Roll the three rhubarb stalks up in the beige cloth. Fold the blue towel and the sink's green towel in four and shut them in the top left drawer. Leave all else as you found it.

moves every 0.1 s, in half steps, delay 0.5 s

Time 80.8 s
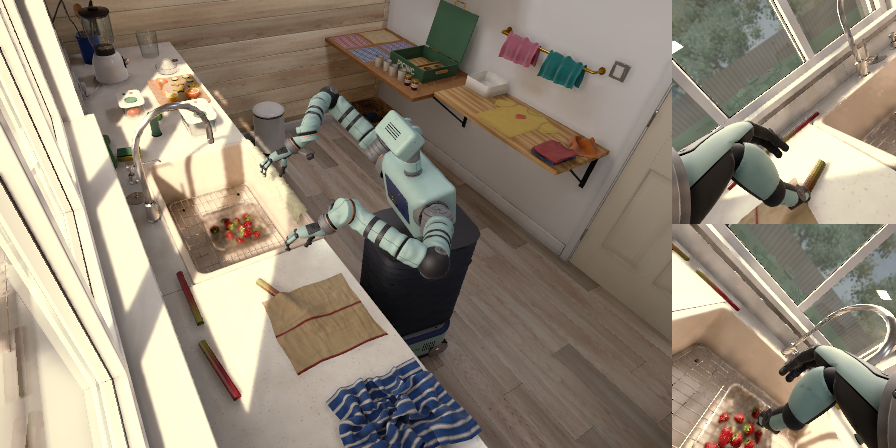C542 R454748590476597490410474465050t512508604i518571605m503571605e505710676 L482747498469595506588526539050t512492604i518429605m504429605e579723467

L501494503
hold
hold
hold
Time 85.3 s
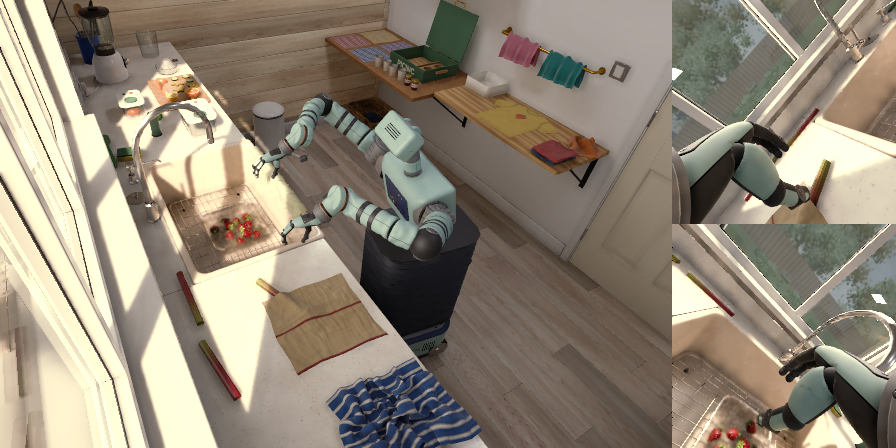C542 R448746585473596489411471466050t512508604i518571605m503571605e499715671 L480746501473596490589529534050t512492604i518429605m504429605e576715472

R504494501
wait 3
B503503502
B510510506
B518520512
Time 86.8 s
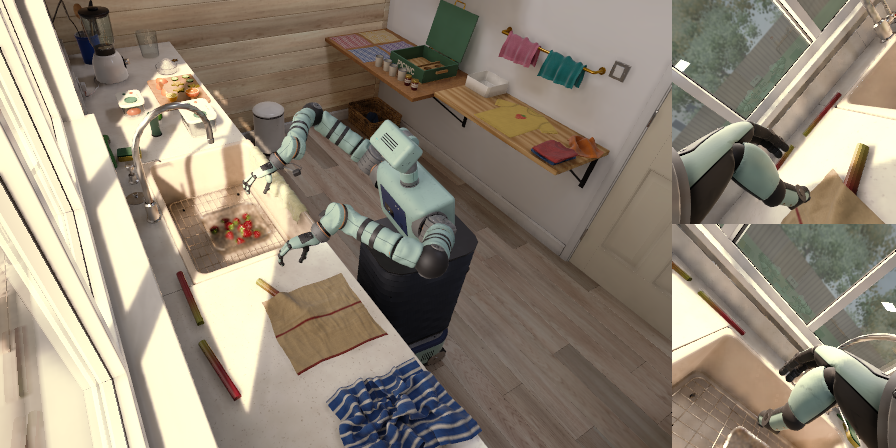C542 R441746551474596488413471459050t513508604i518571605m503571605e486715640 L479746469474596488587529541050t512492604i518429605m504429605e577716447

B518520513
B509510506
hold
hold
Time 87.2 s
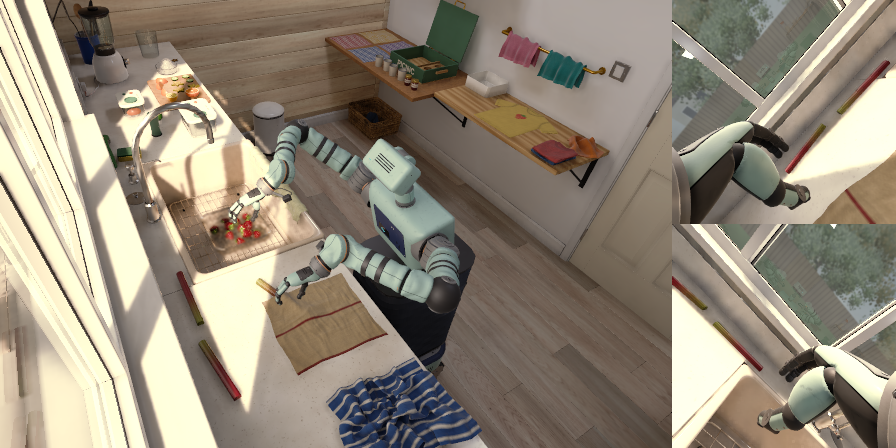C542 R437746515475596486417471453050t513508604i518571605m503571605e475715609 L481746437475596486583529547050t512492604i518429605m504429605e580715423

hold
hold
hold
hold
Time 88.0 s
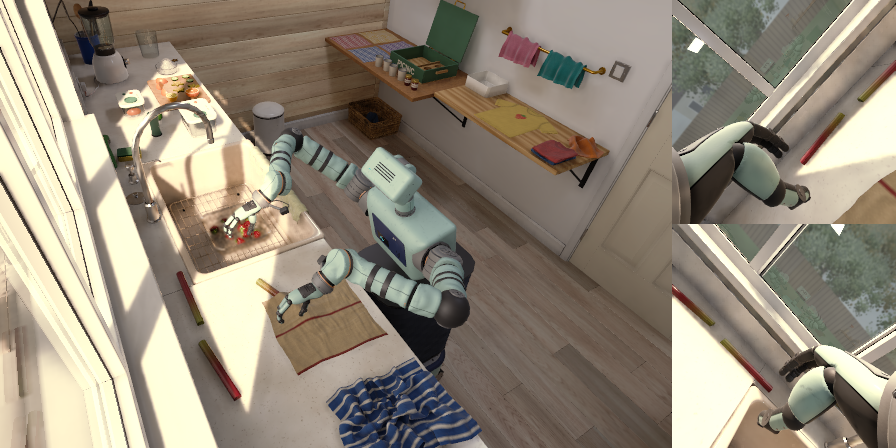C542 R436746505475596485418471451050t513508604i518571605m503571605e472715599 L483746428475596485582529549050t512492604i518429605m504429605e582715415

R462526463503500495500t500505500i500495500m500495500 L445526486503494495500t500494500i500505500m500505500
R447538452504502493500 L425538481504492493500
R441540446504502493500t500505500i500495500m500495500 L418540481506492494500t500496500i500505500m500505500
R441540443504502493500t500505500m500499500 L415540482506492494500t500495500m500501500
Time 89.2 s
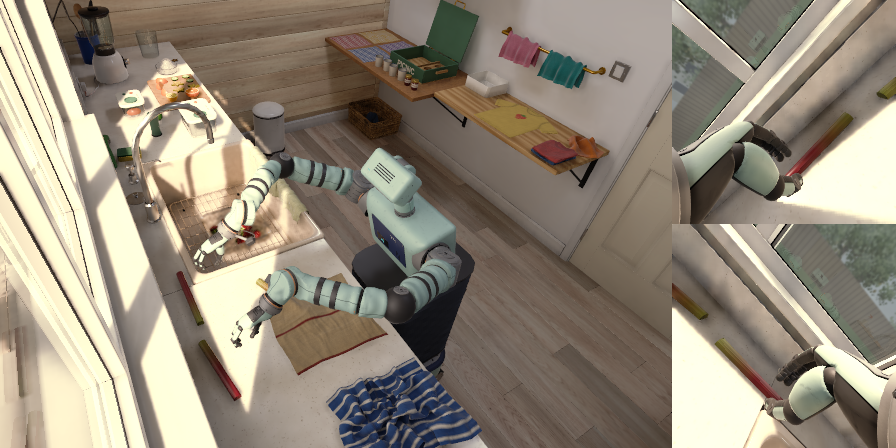C542 R412764483485599492415483450031t513519604i518561605m504564605e465727569 L449764420487599490578516560030t513480604i518439605m504436605e548727428

R481528489 L482528487
R485528491 L486528492
R490524494 L491526495
R497522498 L497522498
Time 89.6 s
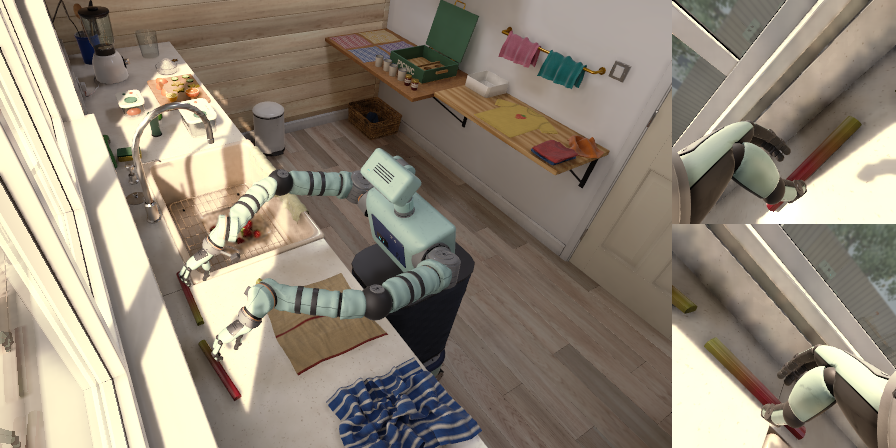C542 R404773477487599493414485451037t513515604i518564605m504565605e466735558 L439773416489599491577515561037t513485604i518436605m504435605e538735435

R500520500 L500518500
R502516501 L503516502
R503512502 L504514500
R503506502
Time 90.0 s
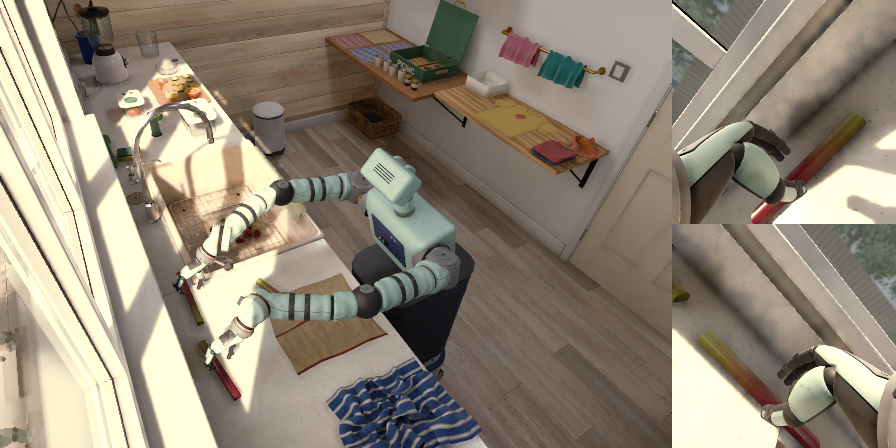C542 R400780474487599492414485451037t513514604i518564605m504565605e467740552 L435780413488599491578515561037t513485604i518436605m504435605e533741440

hold
L507496504
hold
hold
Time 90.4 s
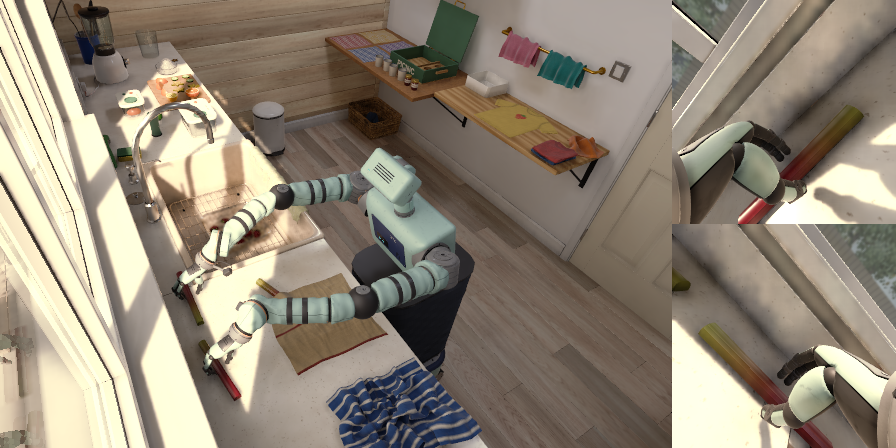C542 R399784474486599492414484451037t513514604i518564605m504565605e467743552 L434784412488599490577515561037t513485604i518436605m504435605e532744441

hold
L508496502
R508496502e504498493 L510496503
L510496503
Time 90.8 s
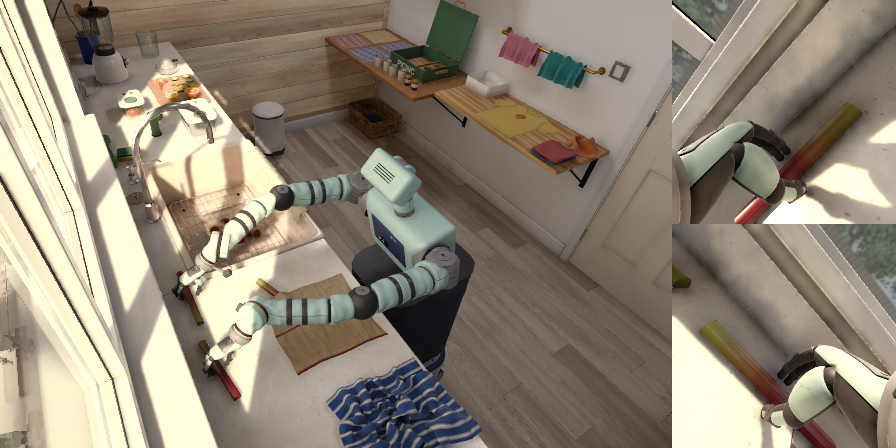C542 R399784474486599492414484451037t513514604i518564605m504565605e467743551 L434784413488599490577515561037t513485604i518436605m504435605e532744441

hold
hold
Rt500501500i500499500 Lt500499500i500501500
Rt500505500i500495500m500496500 Lt500495500i500504500m500504500
hold
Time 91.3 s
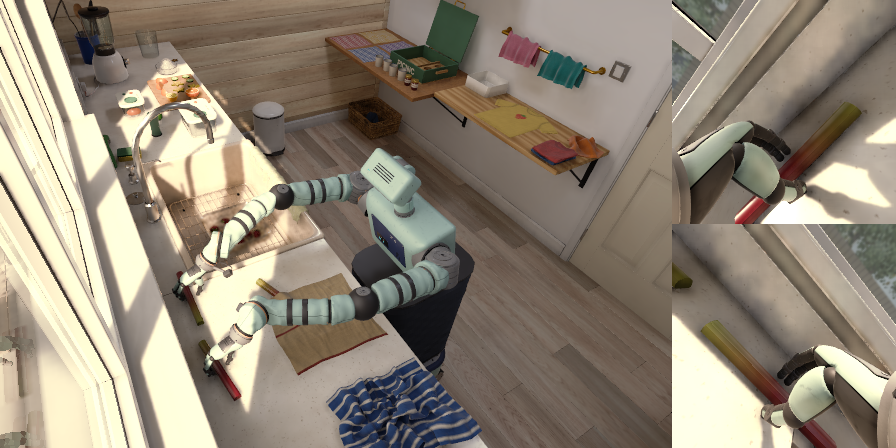C542 R399784474486599492414484451037t513514604i518564605m504565605e467742552 L434784413488599490577515561037t513485604i518436605m504435605e533744440

Rm500496500 Li500505500m500504500
Rt500504500i500496500m500496500 Lt500497500i500504500m500504500
Rt500504500i500496500m500496500 Lt500497500i500504500m500504500
Ri500496500m500496500 Lt500497500i500504500m500504500
Rt500504500i500496500m500496500 Lt500497500i500504500m500504500
Rt500504500i500501500m500496500 Lt500497500i500505500m500504500
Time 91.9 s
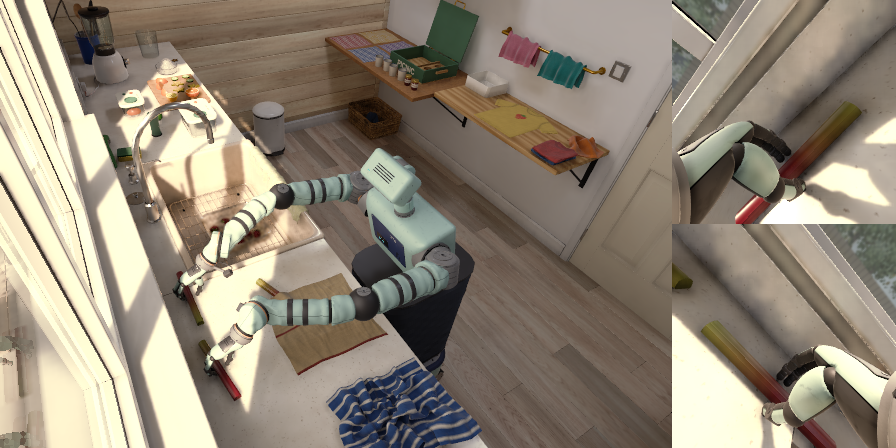C542 R399784474486599492414484451030t513518604i518560605m504561605e467742552 L434784413488599490577515561030t513481604i518439605m504439605e533743440

Rt500504500i500501500m500496500 Lt500497500i500505500m500504500
Rt500504500m500496500 Lt500496500i500503500m500504500
Rt500501500i500498500m500500499 Lt500501500i500499500m500502500
Rt500505498i500495499m500499499 Lt500496499i500503499m500500499
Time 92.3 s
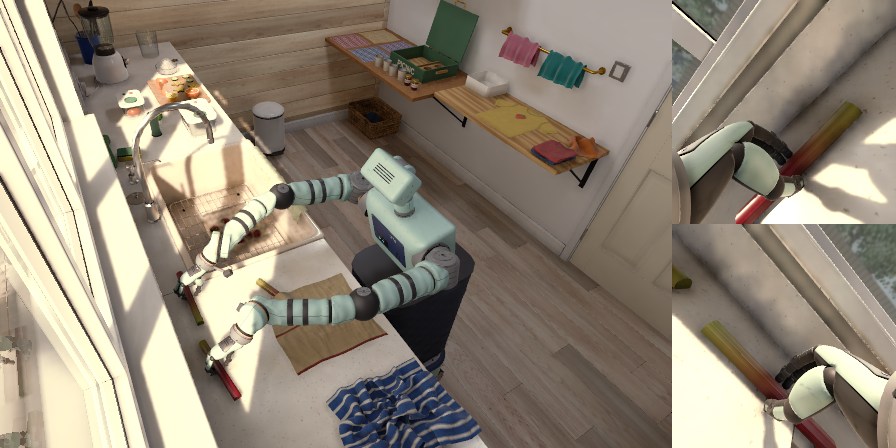C542 R399784474486599492414484451022t513522604i518556605m504557605e467742552 L434784413488599490577515561023t513479604i518443605m504443605e533743440

Rt501509497i500493498m500498498 Lt500492498i500506498m500501499
Rt501509497i500494498m500497499 Lt501488497i500508498m500502499
Ri500494498m500496499 Lt501490497
Lt501490497m500503499
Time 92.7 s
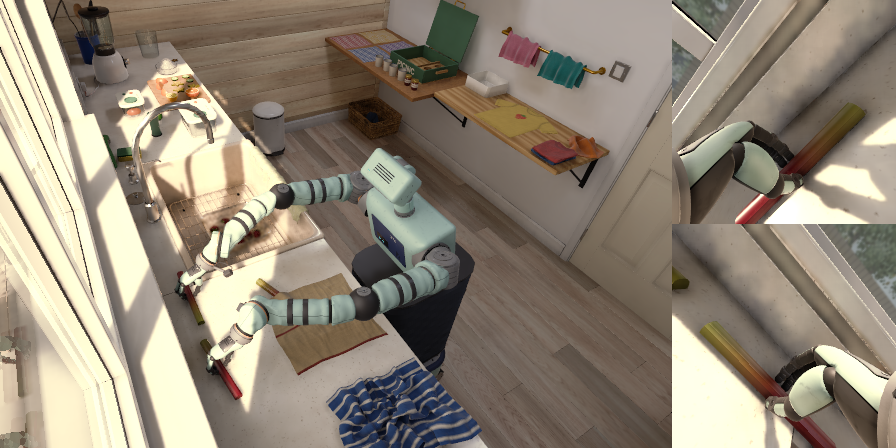C542 R399784474486599492414484451018t513524605i518557605m504554605e467742552 L434784413488599490577515561018t513477605i518447606m504447605e533743440

Rt500508498
Ri499495499 Li499507498m500503499
hold
R507492504 L508492502
R509484505 L510486503
R509478505 L510478506e501488503
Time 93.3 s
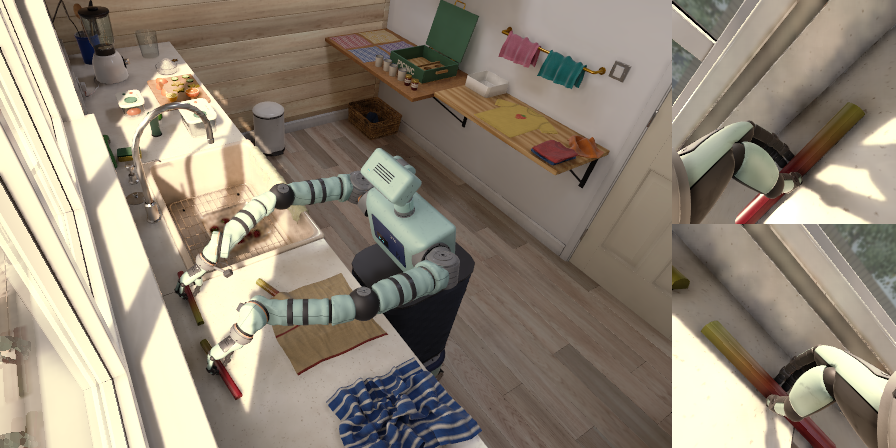C542 R399784474486599492414484451015t513526604i518553605m503554605e467742552 L434784413488599490577515561016t513475604i518448605m504447605e533743440

R510476506 L512476507t500497500i500503499m500501500e501486503
R512476507 L513476505t500500501
R514476508 L515478507t500500501i500501500m500501500
R520478510 L522478506t499503502i500499502m500501501
R531480511 L531478507499500502500t499500501i500500501m500503501
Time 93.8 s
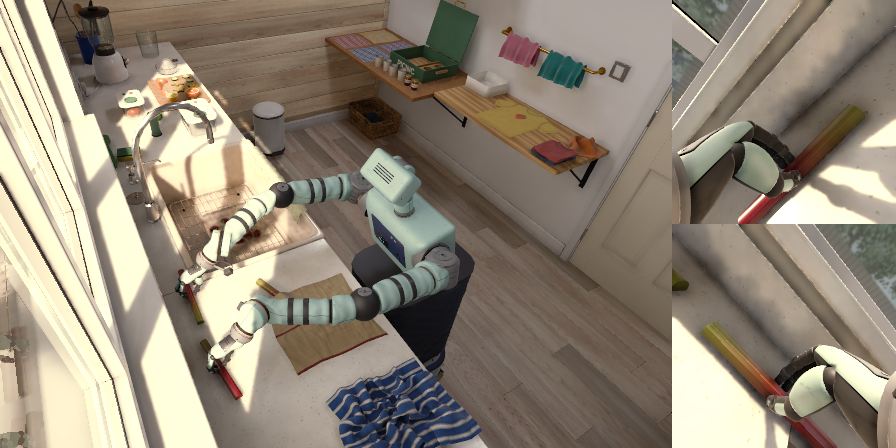C542 R400782474486599492414484451015t513526604i517553605m503554605e467740553 L435782413488599490577515561005t514469602i517453604m504449604e534741439

R546482516 L545478506499502502500t499499501i500502501m500503501
R554484519 L555480505499504502500t500497500i500505500m500504500
R537490513t501504499i500497499m500498500 L537486504t500496500m500505500
Rt500494503i501503502m500501502 L513494501i500504500m500505500
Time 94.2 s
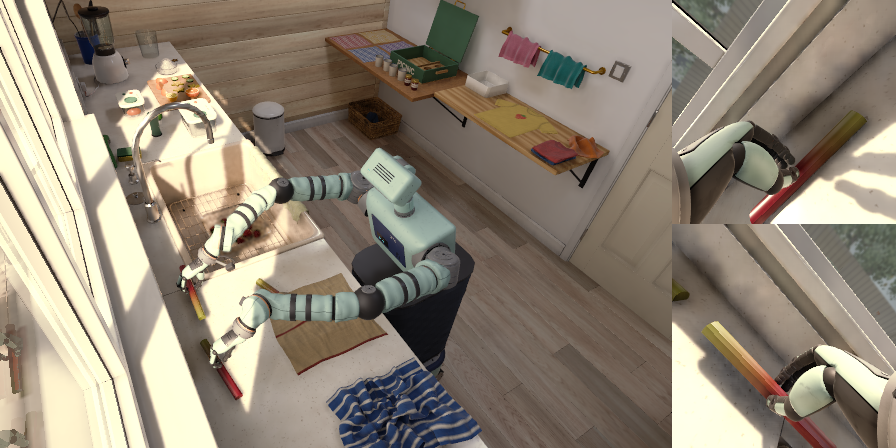C542 R402778476486599492414484451015t513526604i517553605m503554605e466737556 L437778414488599490577516561004t513469603i517453604m504450604e537737436

Rt499497503i501500502m500498502 Lt500497500m500505500
Rt499498502m500497501 Lt500496500m500503500
Rt500503500i500496500m500495500 Lt500497499i500504498m500501499
Rt500504500i500496500 Lt501493498i500506498m500502499
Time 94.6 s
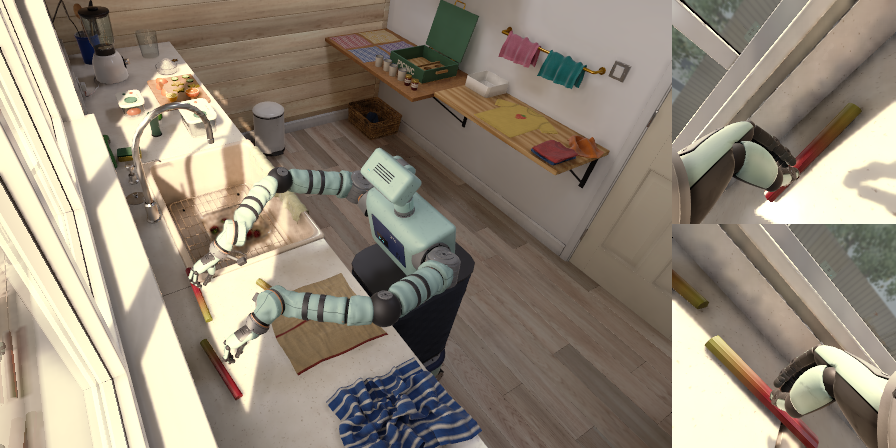C542 R411775479486599492414484451003t513534602i517548603m504551604e465733564 L446774415486598489578518560000t513468604i517456605m504454605e546732427

R502496501t500493500i500506500m500507500 L502496501t501497499i500503499m500499500
R497500501502500497500t500486500i500513500m500513500 L493500500501500498500t500507500i500492501m500490501
R493502500503500495500t500483500i500516500m500515500 L486502501502500497500t500517500i500483501m500484501
R491502499504500493500m500511500 L482504499502500497500t500519500i500483500m500482500
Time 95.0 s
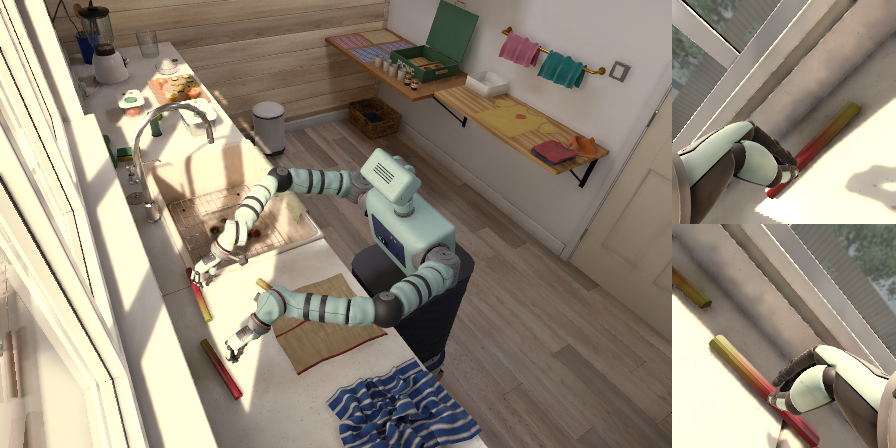C542 R411776479486599492414484451004t513531604i518549605m504548605e465733564 L446775415486599490578517560000t513466605i517457606m504458605e546732427

R491500499504500493500 L482502499502500497500i500483499m500486500
R490500501504498493500 L482502499504500498500
R491500499504498493500 L481502500504500498500i500494499
R489502498504500493500 L481502500502500497500
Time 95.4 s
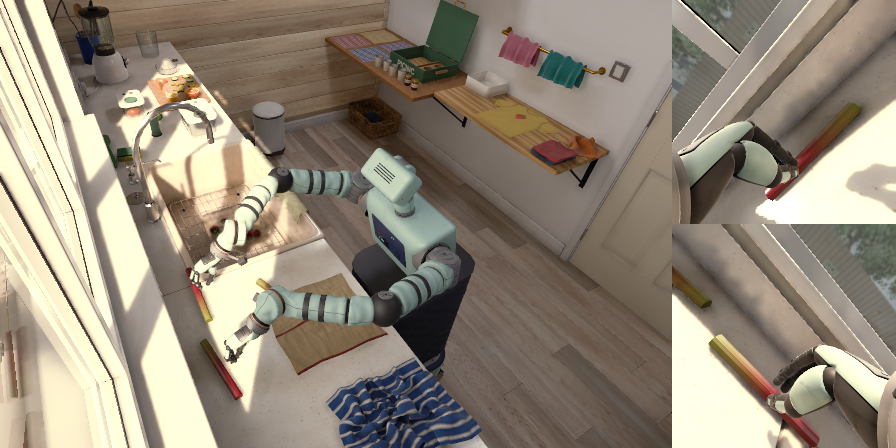C542 R410776478488599494414487451023t513522605i518558606m503558605e465733562 L444775415488599491578515560006t513470604i518453607m504451606e543734429

R491504499504500493500 L484502500
R493502500503500495500 L487504499501498498500
R496502500502500497500 L491506499
R497504501502500497500 L496506502500500500500
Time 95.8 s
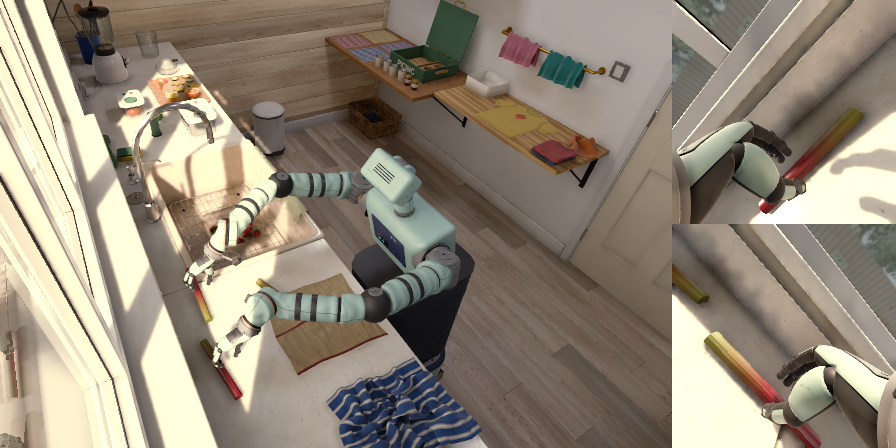C542 R407777478494600497414494450035t513516604i518563606m503563605e466736558 L439776414491599493579512560035t513485604i518437606m504437606e537737435

R499506502 L501508503
R502508501 L504510500500500500500
R503510502 L506510501
R503512502 L508514502
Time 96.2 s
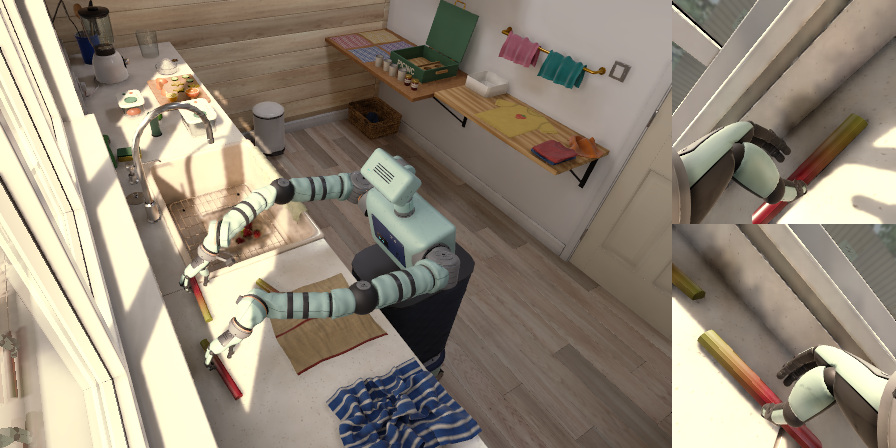C542 R405778477499600499414499449035t513515605i518563606m503563605e467738552 L435778413493600495579509561036t512485604i518436605m504437606e530741445

R503514502 L510516503
R504516500 L510514503e496514507
R504514500 L510512503e494514510
R503510502 L510512503e496514507
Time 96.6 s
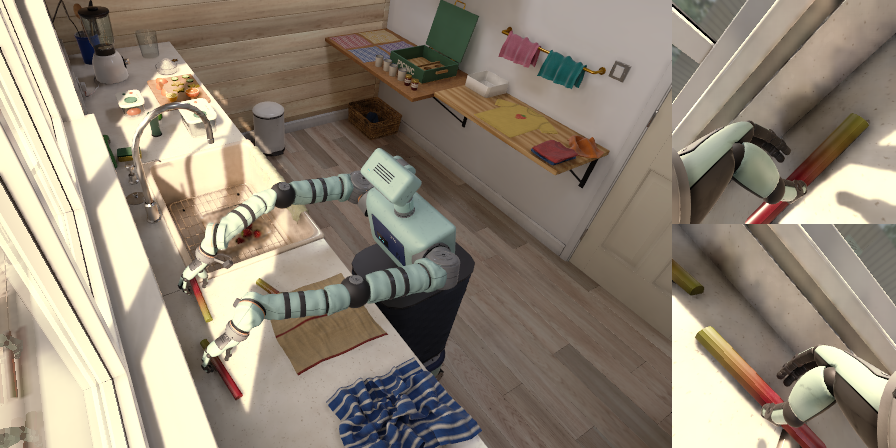C542 R404781477500600500414500449035t513515605i518563606m503563605e468740550 L433781413493600495579509561036t512485604i518436605m504437606e526744452

R505506503 L510506503
L511502504
R503500502 L510502503
hold
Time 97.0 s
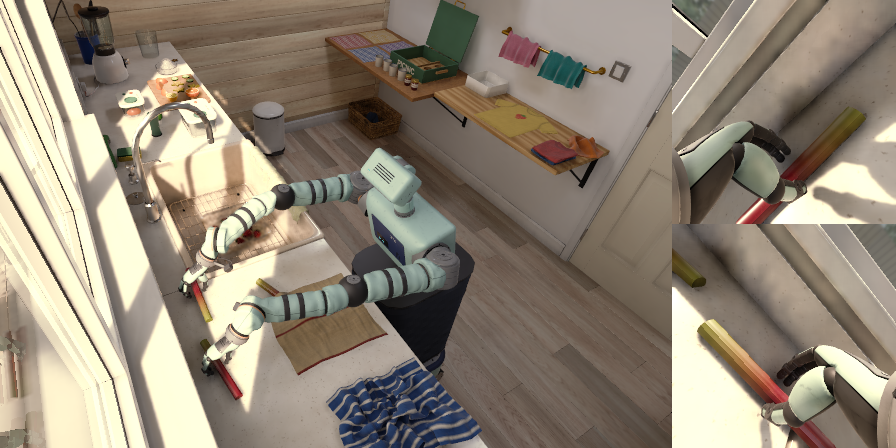C542 R404785477500600500414500449035t513515605i518563606m503563605e468742550 L433784413493600495579509561036t512485604i518436605m504437606e526746454

Rt500501500i500499500m500499500 Lt500500501m500501499
Rt500506500i500494500m500495500 Lt500496500i500504500m500506499
Lt500496500m500505500
Rm500495500 Lt500495500i500505500m500504500
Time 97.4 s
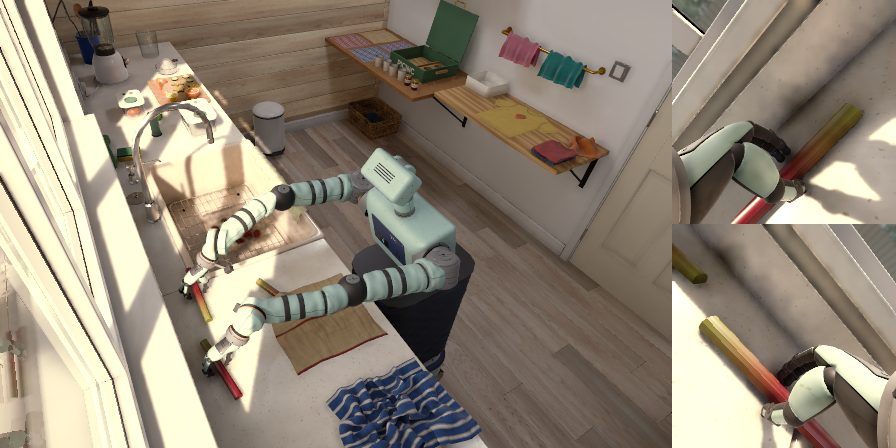C542 R404786477500600500414500449036t513515605i518564606m503564605e468742550 L433785413493600495579509561035t513484604i518436605m504437606e525747454

Rt500505500i500493500m500495500 Li500504500m500504500
Rt500505500i500493500m500495500 Lt500495500i500504500m500505500
Rt500505500i500493500m500495500 Lt500495500i500504500
Rt500505500i500492499m500495500 Lt500494500i500504500m500504500
Rt500499500i500491499m500499500 Lt500494500i500504500m500505500
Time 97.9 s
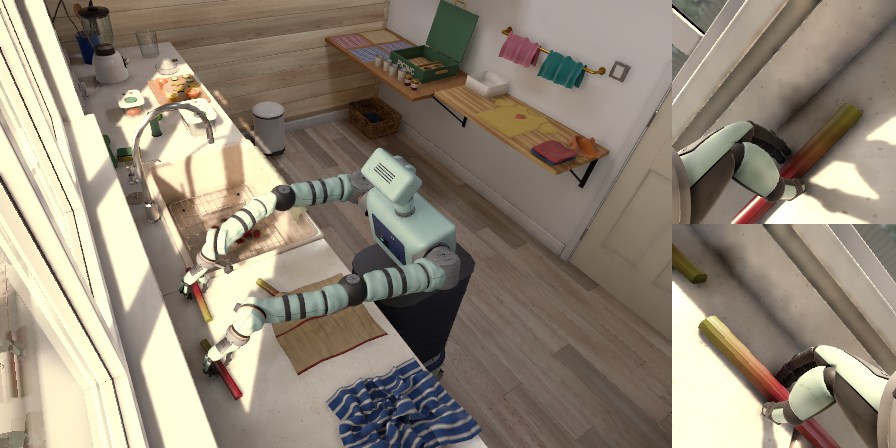C542 R404786477500600500414500449028t513519605i518561606m503559605e468742550 L433785413493600495579509561030t513483604i518439605m504441605e525747454

Rt500502499i500495499m500499499 Lt500496500i500504500m499500500
Rt500507498i499495498m500497498 Lt500499499i500504500m500499500
Rt501513497i499493498m500496499 Lt500496499i500501500m500501499
Rt501515496i499491497m500496499 Lt501491498i500503499m500504499
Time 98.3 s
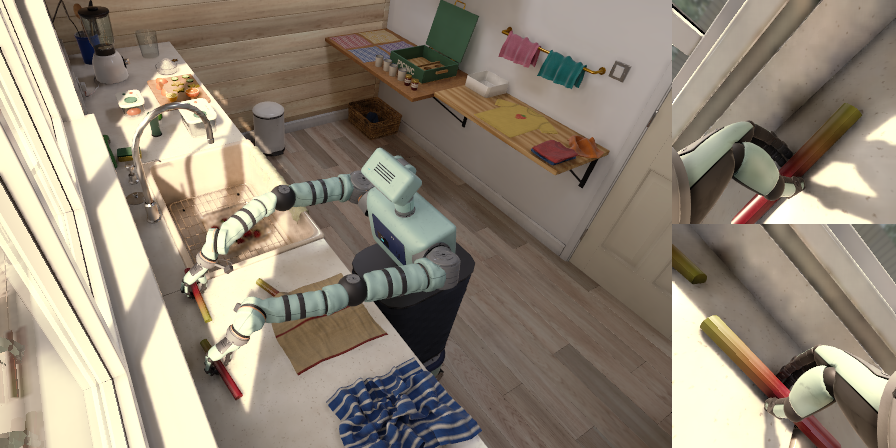C542 R403785477500600500414500449020t513523605i518556606m503555606e468742550 L433785413493600495579508561023t512480605i518444605m504446605e525747454

Rm500496499 Lt501486497i500505498m500505499
Ri499490497m500495498 Lt501483496i499507498m500505499
Lt501484496
Lt501485496
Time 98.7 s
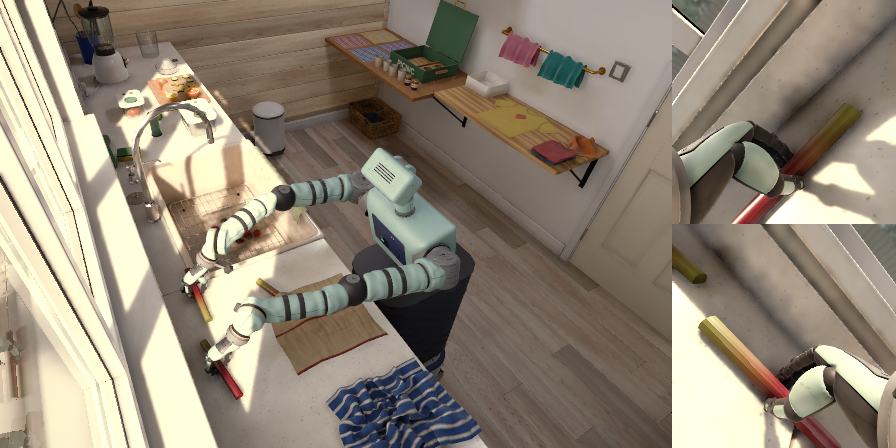C542 R404786477500600500414500449018t513523605i518553606m503553605e468742550 L433785413493600495579508561020t512480605i518447606m503446605e525747454

hold
Li500507498m501505498
hold
R505496503 L508498502e503502490
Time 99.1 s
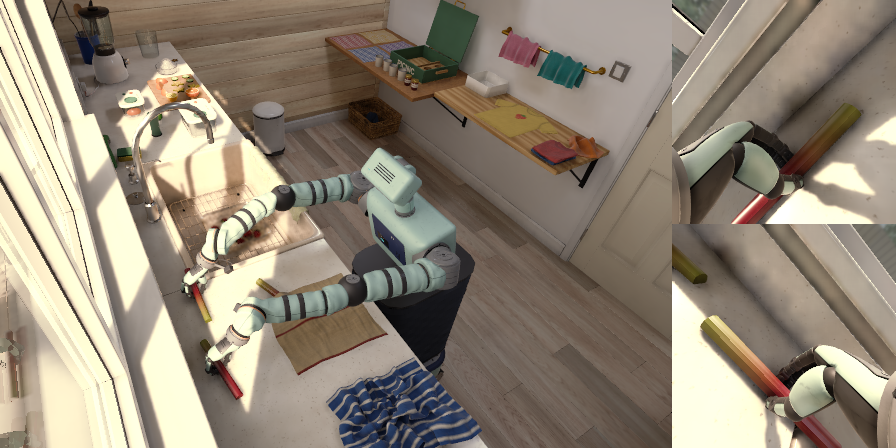C542 R404786477500600500414500449016t513524604i518553606m503553605e468742550 L433785413493600495579509561017t513478605i518448605m503448605e525747454

R505492503 L510492503e508496479
R503484502 L511484504e511490474
R505476503 L513478505e511490478
R507476504 L516476505
R507478504 L516476505
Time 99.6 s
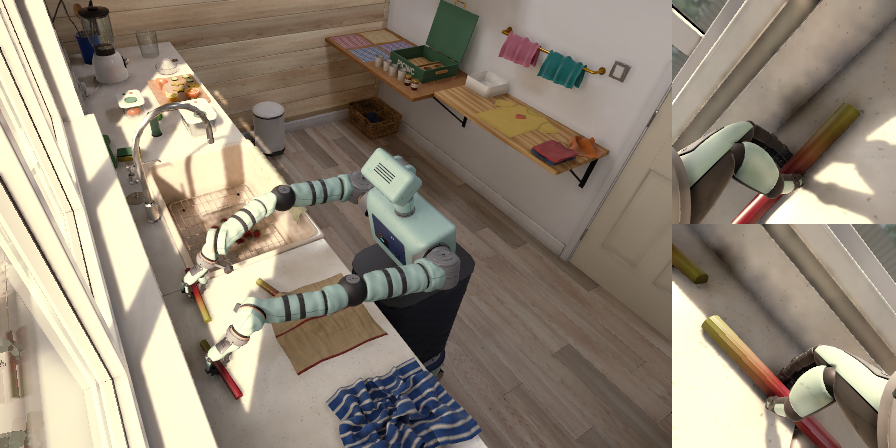C542 R404786477500600500414500449016t513524604i517553606m503553605e468742550 L433785413493600495579509561017t513477605i517448605m504448605e526747453

R505480503 L515480507
R505482503 L512484507
R505488503 L509488505
R505492503
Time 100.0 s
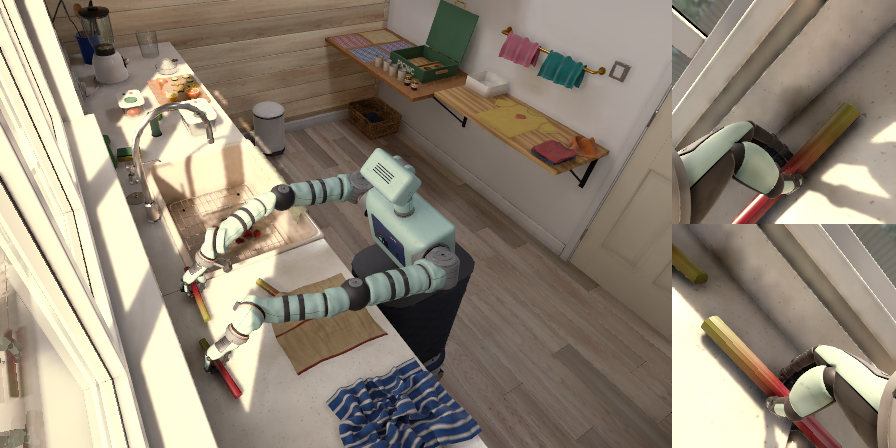C542 R403783477500600500414500449016t513524604i517553606m503553605e468741550 L433783413493600495579509561017t513477605i518448605m504448606e528744448

L510496503
hold
hold
hold
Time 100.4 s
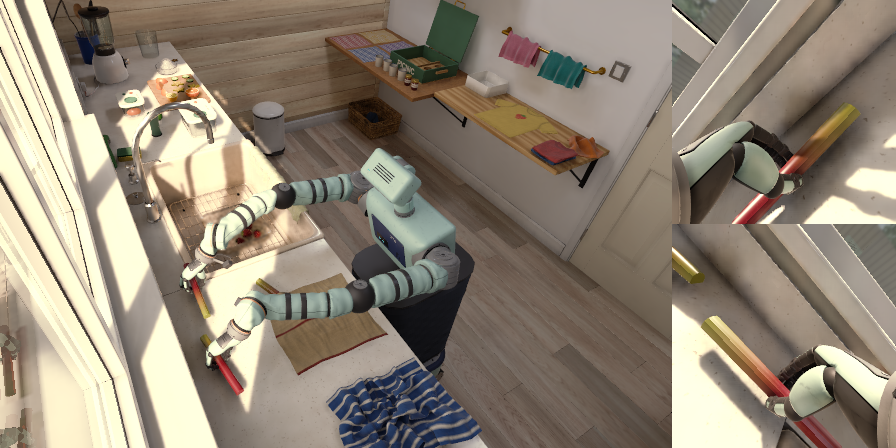C542 R404779477500600500414500449016t513524604i517553606m503553605e468739549 L434779414493600495579509561017t513477605i518448605m504448606e530742445

hold
hold
R504498505 L510498506
hold
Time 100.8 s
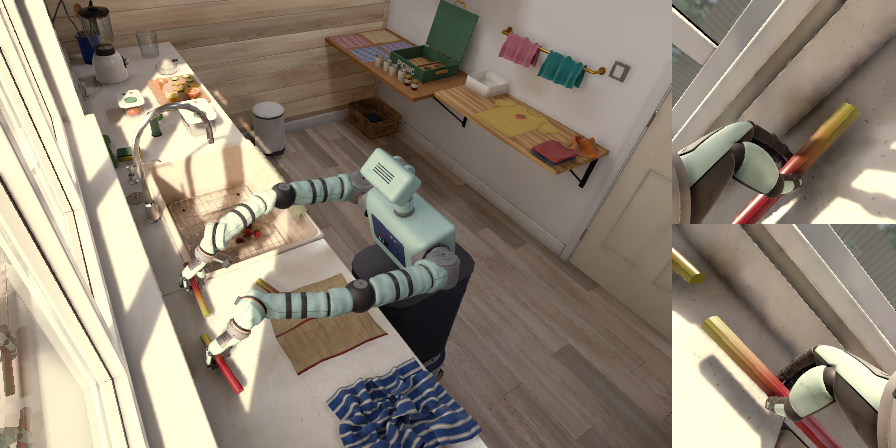C542 R404779477500600500414500449016t513524604i517553606m503553605e468739549 L435779413493600495579509561017t513477605i518448605m504448606e530742445

hold
R510496503 L511496502
R526492499 L528492496499502502500
R545488492 L549488492498504503500
R560484489 L566484488497504505500
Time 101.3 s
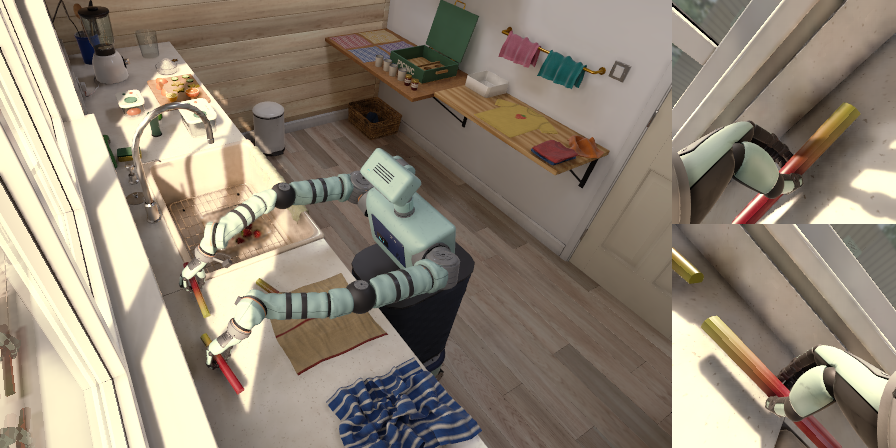C542 R403779477500600500414500449016t513524604i517553606m503553605e468739549 L435779414493600495579509561017t513477605i518448605m504448606e531741444

R567484489e500474512 L572482485497504505500
R567484489e503476507 L574482486498506503500
R568484492 L573482488498506503500
R567488498 L571484491498506503500t501487497i500507497m500506497
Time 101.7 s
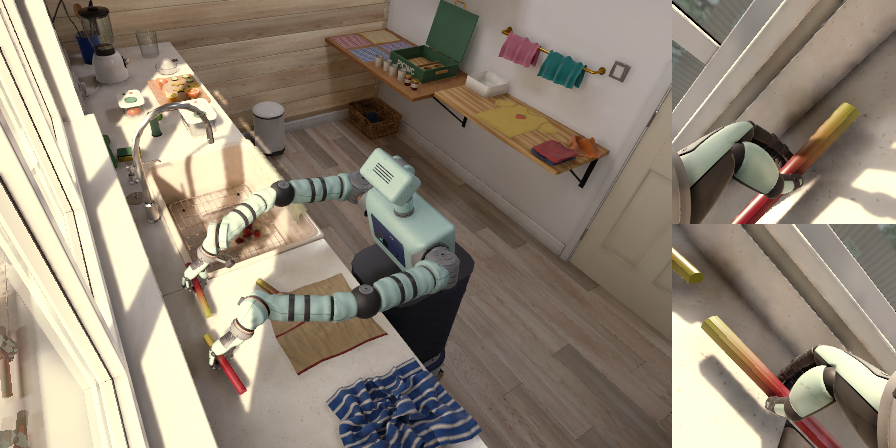C542 R408778476500600500414500449016t513524604i517553606m503553605e467737553 L439778413492599494580510560017t513477605i518448605m504448606e538739434

R562488505 L568484496498506503500e565486466
R563490512 L565484504497504505500e560484473
R563492519 L565484509498502503500
R563494526t500513496i500491497 L566484511498504503500
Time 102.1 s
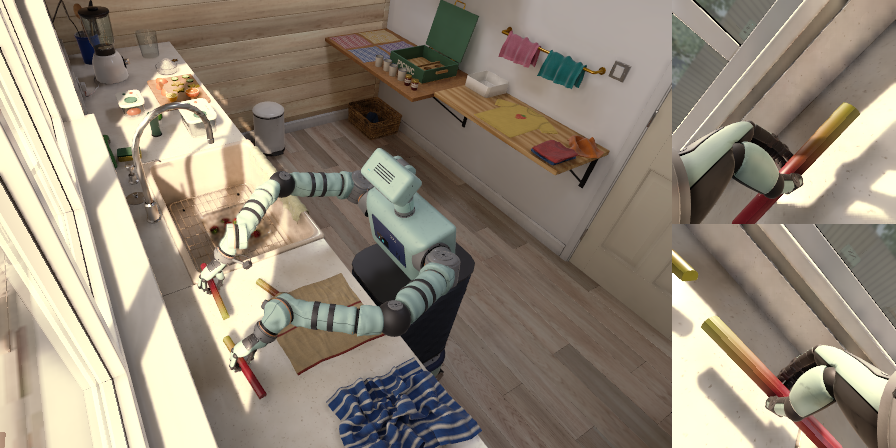C542 R422776473499600500414499449016t513524604i517553606m503553605e467731557 L455775409487599491581515556017t513477605i518448605m504448606e555734420

R567494529 L565484516498504503500
R569494530 L567486517498502503500
R568494531 L564486518498502503500
R565494532e508476519 L560488517498504503500
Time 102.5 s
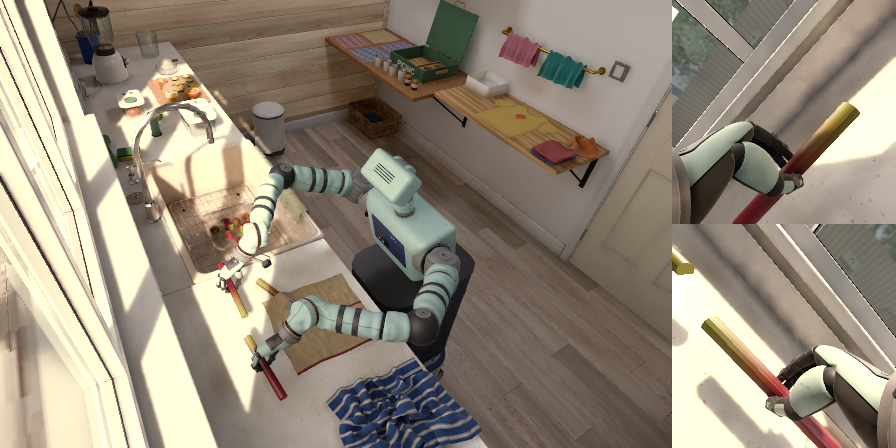C542 R436774475499600500414499449016t513524604i517553606m503553605e467726562 L469773409483598489582520553017t513478605i518448605m504448605e570730413

R560494529 L555490517
R551494524 L547490514499502502500
R541496520 L539490512
R522496513 L524492507
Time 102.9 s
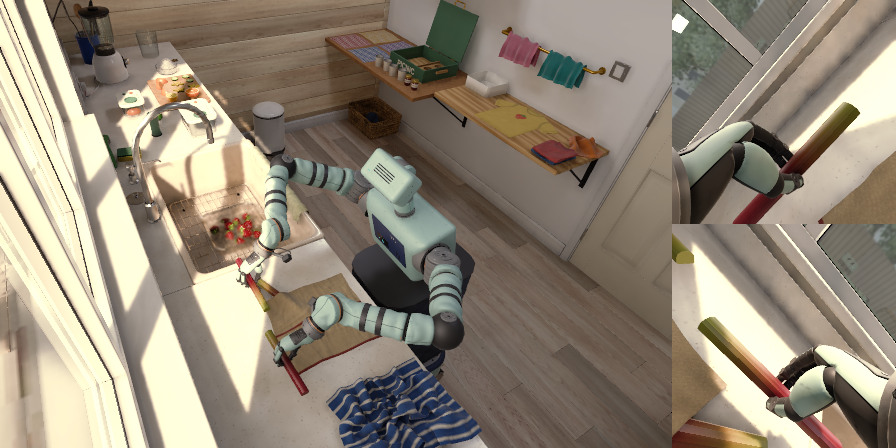C542 R451774481499600500414499450016t512524604i518552606m503553605e468721569 L483770412480597488583524551017t513478605i518448605m504448605e584729409

R509498505
hold
L501498503
R501496503
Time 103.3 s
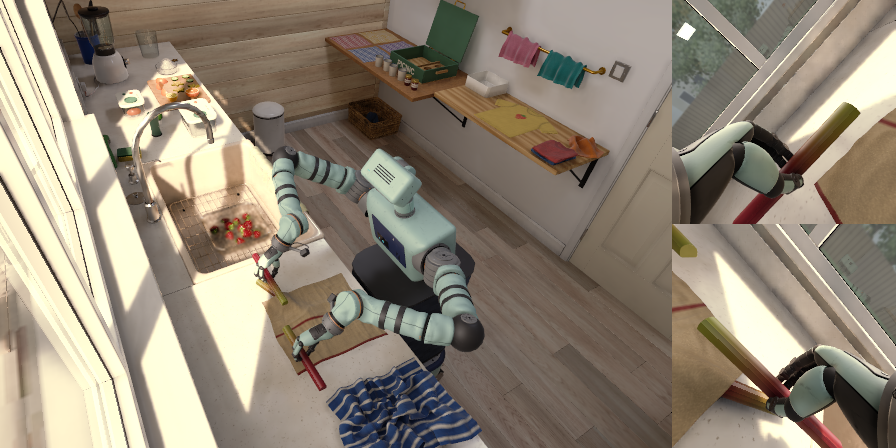C542 R462773487499600500414499449016t512524604i518552606m503553605e469716572 L493769415477597487583526549017t513478605i518448605m504448605e594728409

hold
R501494503 L501494503
R499494502 L496494502
hold
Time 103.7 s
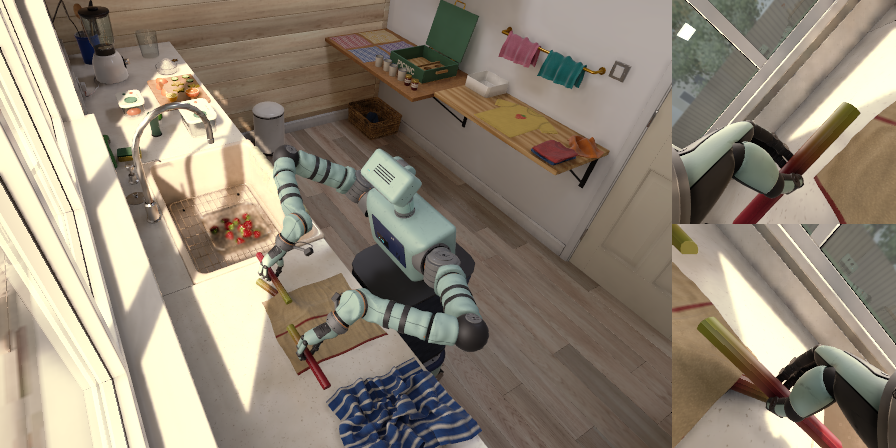C542 R463774487500600500414500450016t512524604i518552606m503553605e470716572 L494769415478597487583525549017t513478605i518448605m504448605e595728409

R499496502 L499496502
hold
Rt502513496
B500501500
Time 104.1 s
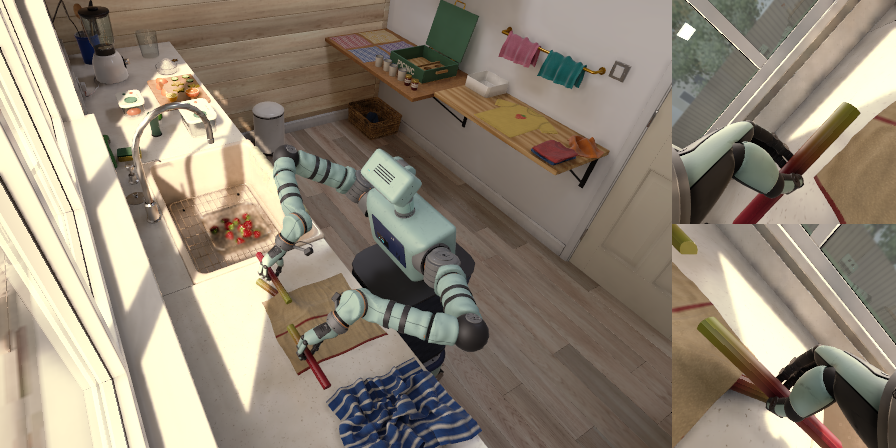C542 R463773487500600500414500449016t512524604i518552606m503553605e470716572 L494768415478597487583525549017t513478605i518448605m504448605e595728409

B497508500
L501496503499500502500 B491522500
B486535499
B483544499
B482548500
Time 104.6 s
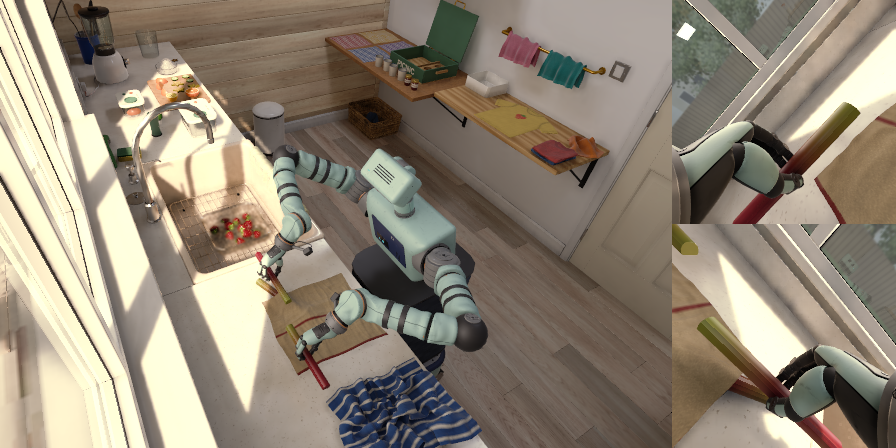C542 R463773487500600500414500449016t512524604i518552606m503553605e470716572 L494768415478597487583525549017t513478605i518448605m504448605e595728409

B483547500
B486538499
B490525499
B496510500
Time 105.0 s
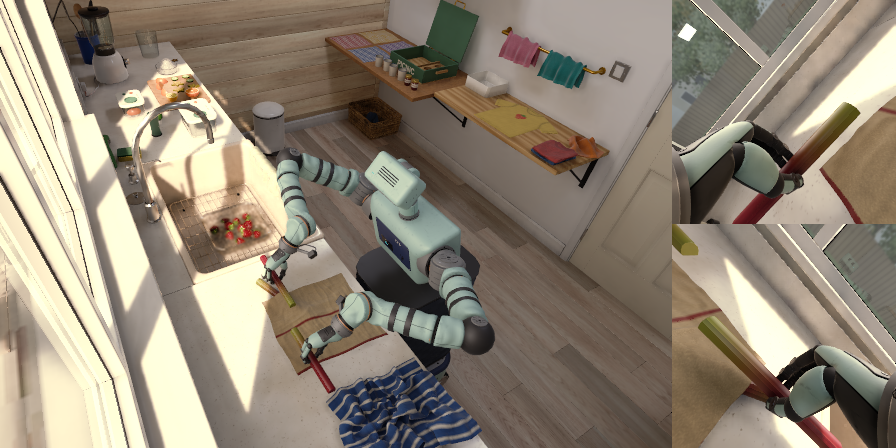C542 R472773480500600500414500450016t512524604i518552606m503553605e482716563 L502768408478597487583526549017t513478605i518448605m504448605e607728400

hold
hold
hold
L510496494500500500500
